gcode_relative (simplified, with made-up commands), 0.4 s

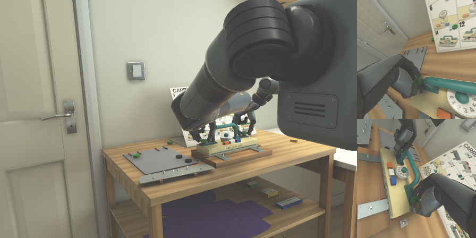R 635 -239 78, 0 -1 -100, 72 69 -1, 23, tips 17 27 123, 25 66 124, 6 68 124, -13 40 64. L 638 -34 81, 2 0 -100, -75 -66 -2, 23, tips 16 -26 123, 25 -66 124, 6 -66 124, -13 -40 64. Base. Camera -252 546 356, 87 -46 -18, -47 -88 -4

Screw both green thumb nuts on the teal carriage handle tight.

T1 G91 G1 X0.2 Y0.1 Z-0.2 A-0.3 B0.2 C-23.0 S4.1
T1 M100 (thumb) 1.6 17.0 -4.8
T1 M100 (index) -0.6 -8.0 -2.2
T1 M100 (middle) 0.0 -8.0 -2.7
T1 M100 (ring) 0.2 -0.1 -2.3
T2 G91 G1 X-0.5 Y-0.1 Z0.2 A0.0 B0.6 C-23.4 S3.2
T2 M100 (thumb) 1.7 -17.0 -4.0
T2 M100 (index) -0.2 8.1 -1.6
T2 M100 (middle) 0.0 5.3 -2.1
T2 M100 (ring) 0.1 0.1 -3.4
